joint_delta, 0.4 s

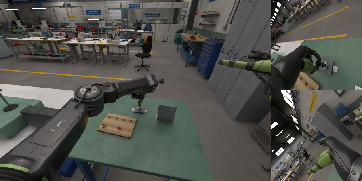R joints 80 54 -47 141 18 -91 150, 478 -188 448, 84 55 2, 54 -83 11, 96, tips 15 -12 123, 21 106 124, 4 106 125, -13 107 122, -28 104 102. L joints 91 9 -98 50 -121 85 -88, 671 136 81, -2 1 -100, -68 -73 0, 3, tips 3 -33 124, 27 -58 126, 7 -45 69, -10 -41 62, -21 -40 56. Torso joints 448. Base. Camera 111 20 538, 81 21 -54, 25 -97 0

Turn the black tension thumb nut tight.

R500500500500500500500500 L500501500500500500500506t500505500i500494500m500500499r500500500l500500500 B500500500
